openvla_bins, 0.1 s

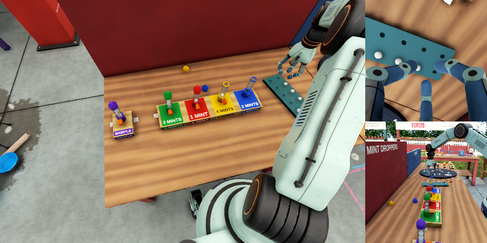R 492 -231 763, 0 48 88, -26 -85 46, 31, tips 0 -24 147, 20 12 146, -20 12 147. Base. Head -14 62. Camera 685, 0 -47 -88

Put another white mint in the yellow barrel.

137 130 138 128 128 128 56 128 128 128 128 128 128 128 128 128 128 128 128 128 128
